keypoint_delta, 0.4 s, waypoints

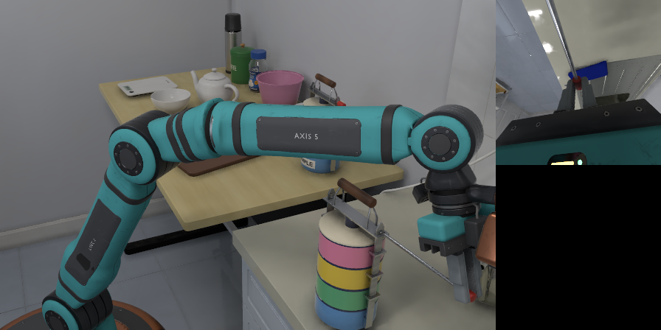R 310 518 616, 18 93 -31, 87 -1 49, 14. Base. Camera 753, 0 45 89, 100 1 0

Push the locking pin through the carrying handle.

R452500587509500506486500493 B500500500
